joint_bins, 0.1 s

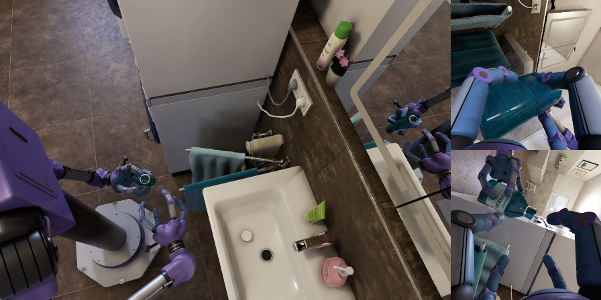R joints -26 27 101 134 -89 -50, 334 -150 816, 14 97 -19, 48 10 87, 113, tips 0 -67 179, 65 0 179, 0 65 179, -65 0 179. L joints -14 -6 42 -78 109 -163, 320 14 694, 66 -63 41, 17 65 74, 62, tips 0 41 177, 39 4 177, -2 -41 178, -39 -8 177. Camera 333 -483 1958, 28 31 -91, 84 -54 7

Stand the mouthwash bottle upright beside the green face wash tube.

123 113 112 138 129 118 216 128 125 128 131 128 128 128 131 128 125 128 128 128 128 128 128 128 128 62 128 128 128 128 128 128 128 128 128 128 128 128
